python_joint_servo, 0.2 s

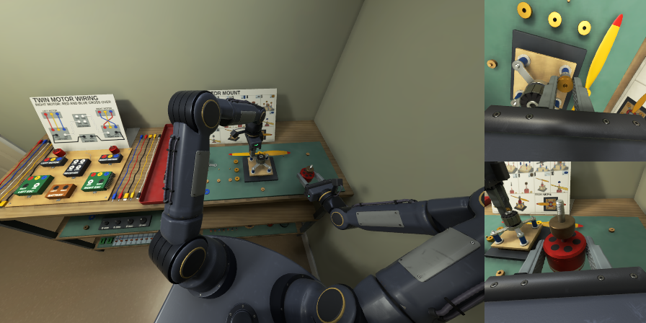R joints 19 42 11 130 -42 -53 -18, 504 -100 132, 78 57 -26, 59 -81 0, 57. L joints -12 46 -8 77 -16 60 139, 562 166 113, 0 0 -100, 83 56 0, 23. Torso joints 568. Base. Head 20 52. Camera 45 25 715, 58 21 -79, 35 -94 0
right.servo_j([0.338, 0.735, 0.187, 2.265, -0.729, -0.923, -0.307])
right.gripper.move(0.057)
left.servo_j([-0.209, 0.810, -0.147, 1.352, -0.284, 1.042, 2.424])
left.gripper.move(0.023)
torso.move(0.568)
base.move(0.000, 0.000, 0.000)
head.move(0.352, 0.901)

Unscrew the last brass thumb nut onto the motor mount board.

right.servo_j([0.338, 0.734, 0.187, 2.266, -0.730, -0.925, -0.308])
right.gripper.move(0.047)
left.servo_j([-0.183, 0.756, -0.084, 1.382, -0.326, 1.070, 2.173])
left.gripper.move(0.000)
head.move(0.350, 0.901)
